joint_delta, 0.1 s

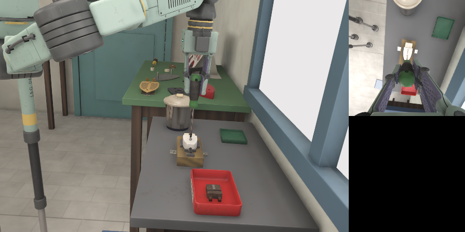R joints 35 106 -73 99 -71 103 -48, 682 147 921, 0 0 -100, 89 46 0, 28. Torso joints 546. Base. Camera 879 -623 1123, -29 89 -35, 94 33 6

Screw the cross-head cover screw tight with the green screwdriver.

R501501501499501502208491 T499 B500500500
